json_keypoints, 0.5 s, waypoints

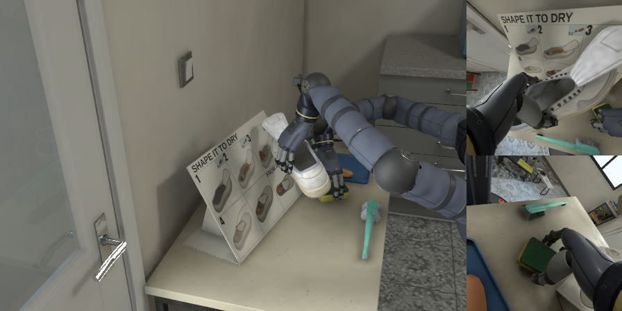R 486 -159 28, 3 -2 -100, -38 93 -3, 76, tips 15 1 124, 24 92 126, 7 92 125, -10 41 66, -22 40 59. L 576 31 237, -29 -28 -91, -84 -38 39, 78, tips 16 -2 124, 21 -97 126, 4 -93 126, -13 -93 122, -28 -94 107. Camera 485 1271 905, 19 -86 -47, -98 -20 -4
{"right": {"points": [482.6, -157.0, 148.3, 503.7, -203.7, 29.6, 467.7, -114.7, 27.1], "thumb": [14.7, 1.1, 123.9], "index": [23.9, 92.2, 125.6], "middle": [6.7, 92.2, 125.1], "ring": [-9.8, 40.7, 65.8], "little": [-21.6, 39.6, 59.1]}, "left": {"points": [611.3, 64.9, 346.5, 534.8, 12.5, 255.8, 617.1, 50.1, 217.8], "thumb": [16.4, -2.1, 124.5], "index": [20.7, -97.2, 126.4], "middle": [4.2, -93.2, 125.8], "ring": [-12.7, -92.9, 121.7], "little": [-27.8, -93.9, 107.5]}}

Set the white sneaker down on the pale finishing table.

{"right": {"points": [482.2, -156.8, 180.2, 506.5, -212.9, 61.7, 463.9, -105.0, 58.7], "thumb": [14.6, -12.6, 123.1], "index": [24.0, 105.7, 124.6], "middle": [6.7, 106.6, 125.1], "ring": [-9.8, 40.7, 65.1], "little": [-21.4, 39.6, 59.2]}, "left": {"points": [584.8, 87.7, 330.5, 517.5, 46.1, 231.1, 593.3, 69.5, 205.1], "thumb": [12.1, -44.2, 117.5], "index": [20.7, -88.7, 128.1], "middle": [5.6, -78.6, 124.8], "ring": [-12.7, -87.2, 122.7], "little": [-27.5, -90.8, 108.5]}}
